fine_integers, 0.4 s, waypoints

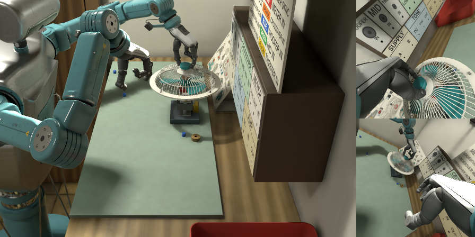R 468 -164 1145, 0 0 -100, 71 71 0, 40, tips 15 9 115, 15 84 117, 6 44 74. L 614 205 1028, 3 -2 -100, -87 49 -3, 22, tips 15 -20 124, 15 -69 125, 6 -45 63. Base. Camera 573 -1144 1671, 1 84 -54, 100 -1 1
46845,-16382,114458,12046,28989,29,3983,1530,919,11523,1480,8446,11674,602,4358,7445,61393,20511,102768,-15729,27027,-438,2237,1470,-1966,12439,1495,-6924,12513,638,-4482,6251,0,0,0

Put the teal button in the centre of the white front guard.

46819,-16384,114457,12047,28987,28,3926,1514,927,11525,1476,8442,11678,604,4357,7434,61385,20515,101540,-15721,27011,-497,733,1486,-2792,12333,1602,-6069,12339,641,-4457,6292,-1,-8,-2
